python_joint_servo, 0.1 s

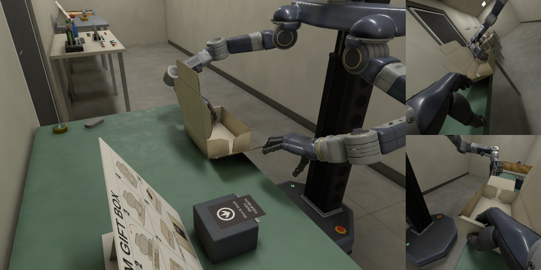R joints 33 77 -95 54 130 -92 -68, 455 -138 811, -49 2 -87, -9 99 8, 5, tips 18 40 123, 21 60 125, 4 60 125, -13 59 121, -27 60 109. L joints 89 69 -91 85 133 -73 -83, 423 305 856, 16 -42 -89, -34 83 -45, 84, tips 15 2 125, 21 -96 126, 4 -99 125, -12 -99 122, -28 -98 106. Torso joints 481. Base. Camera 900 875 1328, -33 -82 -48, -93 38 -2
right.servo_j([0.574, 1.337, -1.655, 0.940, 2.262, -1.613, -1.185])
right.gripper.move(0.005)
right.move_thumb(0.018, 0.040, 0.123)
right.move_index(0.021, 0.060, 0.125)
right.move_middle(0.004, 0.060, 0.125)
right.move_ring(-0.013, 0.059, 0.121)
right.move_little(-0.027, 0.060, 0.109)
left.servo_j([1.553, 1.209, -1.581, 1.482, 2.317, -1.271, -1.455])
left.gripper.move(0.084)
left.move_thumb(0.015, 0.002, 0.125)
left.move_index(0.021, -0.096, 0.126)
left.move_middle(0.004, -0.099, 0.125)
left.move_ring(-0.012, -0.099, 0.122)
left.move_little(-0.028, -0.098, 0.106)
torso.move(0.481)
base.move(0.000, 0.000, 0.000)

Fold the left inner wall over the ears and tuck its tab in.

right.servo_j([0.547, 1.322, -1.662, 0.881, 2.274, -1.648, -1.182])
right.gripper.move(0.000)
right.move_thumb(0.017, 0.048, 0.120)
right.move_index(0.021, 0.053, 0.123)
right.move_middle(0.004, 0.058, 0.124)
right.move_little(-0.028, 0.059, 0.109)
left.servo_j([1.514, 1.103, -1.567, 1.345, 2.371, -1.355, -1.591])
left.gripper.move(0.080)
left.move_thumb(0.015, 0.000, 0.125)
left.move_index(0.021, -0.093, 0.126)
left.move_middle(0.004, -0.094, 0.125)
left.move_ring(-0.012, -0.095, 0.122)
left.move_little(-0.028, -0.095, 0.107)
torso.move(0.479)
